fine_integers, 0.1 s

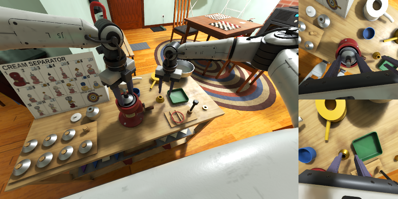R 528 -227 58, 0 0 -100, -56 -83 0, 50. L 456 5 162, 0 0 -100, 66 -75 0, 57. Base. Head -15 52. Camera 143 -20 520, 60 -16 -78, -26 -96 0
52763,-22667,5755,-30021,9246,-60,4983,45621,515,16173,29369,11139,36,5705,0,0,0,-2671,9009

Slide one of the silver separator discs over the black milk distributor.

52758,-22672,5751,-30021,9248,-57,4983,45619,515,15573,29368,11124,51,5320,-4,0,0,-2674,9009
